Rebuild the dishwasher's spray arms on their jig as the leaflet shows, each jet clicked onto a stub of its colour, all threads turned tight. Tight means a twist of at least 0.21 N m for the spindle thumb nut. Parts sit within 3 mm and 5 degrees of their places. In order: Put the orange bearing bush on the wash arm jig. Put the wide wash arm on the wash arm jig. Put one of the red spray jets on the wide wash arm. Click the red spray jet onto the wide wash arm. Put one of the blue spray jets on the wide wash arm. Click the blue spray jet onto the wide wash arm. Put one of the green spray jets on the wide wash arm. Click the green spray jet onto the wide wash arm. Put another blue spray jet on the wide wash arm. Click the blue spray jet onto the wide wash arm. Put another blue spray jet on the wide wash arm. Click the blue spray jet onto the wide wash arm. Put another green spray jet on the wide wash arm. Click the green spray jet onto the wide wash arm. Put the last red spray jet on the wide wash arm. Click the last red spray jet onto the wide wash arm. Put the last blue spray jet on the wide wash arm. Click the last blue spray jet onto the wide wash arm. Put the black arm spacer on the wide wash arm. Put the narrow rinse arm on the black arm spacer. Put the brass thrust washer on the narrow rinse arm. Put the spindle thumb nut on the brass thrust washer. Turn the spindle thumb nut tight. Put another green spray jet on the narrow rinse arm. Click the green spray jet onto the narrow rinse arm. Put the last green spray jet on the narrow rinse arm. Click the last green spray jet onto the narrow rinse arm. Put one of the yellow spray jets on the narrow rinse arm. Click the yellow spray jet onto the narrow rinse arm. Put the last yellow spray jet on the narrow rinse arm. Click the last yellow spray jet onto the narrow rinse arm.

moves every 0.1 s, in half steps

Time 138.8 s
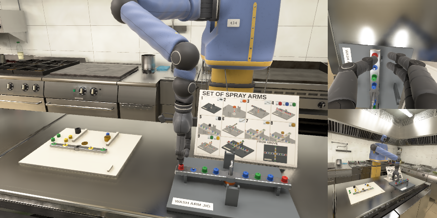C521 R519616436500600500520500598024t500476677i515523678m485523678e462487518

R504512499
R504512499t500499500
R502518500
Rt500497501
Rt500495502
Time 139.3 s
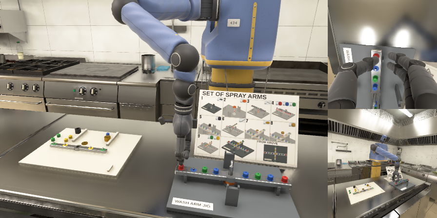C521 R519617435500600498520502598020t500480675i515523678m485523678e462488518

hold
R503514506t500494503
Rt500493504
R503516506t500492504
R503522506
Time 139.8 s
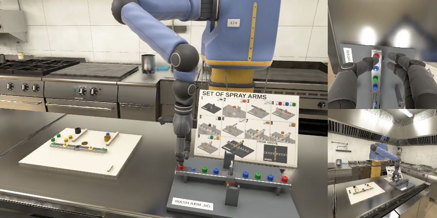C521 R519617435500600498520502598021t500479675i515523678m485523678e462488518

R503524504t500491504
hold
Rt500489505
Rt500488505
Rt500487505
R503512508t500485506
R503496508t500484506
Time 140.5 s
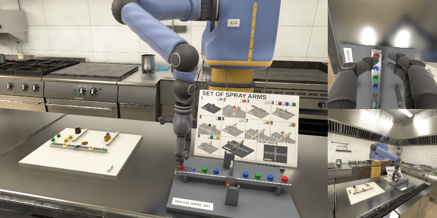C521 R519617435500600498520502598022t500478676i515523678m485523678e462488518

R497484509t500484505
R486474515e489482508
R469470534t500504499
R449476556502502500500t500510497
R431490569502506500500t500510497
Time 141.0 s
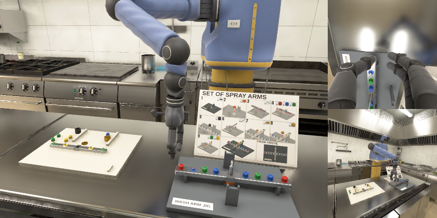C521 R510612443500600500521500598028t500472678i515523678m485523678e455484525

R424502574500508500500
R420510577500508500500t500502499e438500574
R422510575502506500500e443502571
R423508572502506500500e446508576
R422510577500508502500e447510580
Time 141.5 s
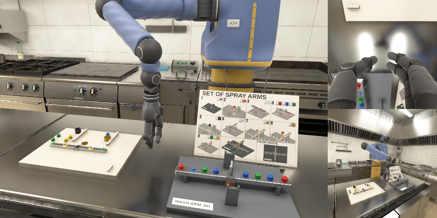C521 R488615463500600500527500596025t500475677i515523678m485523678e438484546

R420508577500508502500e451504582
R420508577500508500500e454504583
R422508575500508500500
R422510577502508500500
R422508575502508500500
